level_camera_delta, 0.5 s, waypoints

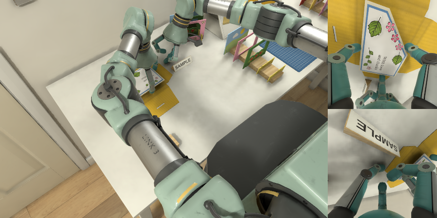R 4 683 669, -33 90 -29, -67 -44 -60, 10, tips 0 0 147, 17 9 108, -17 10 108. L -75 669 565, 0 100 0, -100 0 7, 108, tips 0 63 147, 53 -31 147, -53 -31 147. Base. Camera 1496, -1 84 54, 100 1 0

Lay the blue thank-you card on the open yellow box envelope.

R499500500500500500501t500500500i500500500m500500501 L498509496500498500485t500499500i499501500m502501500 B500500500
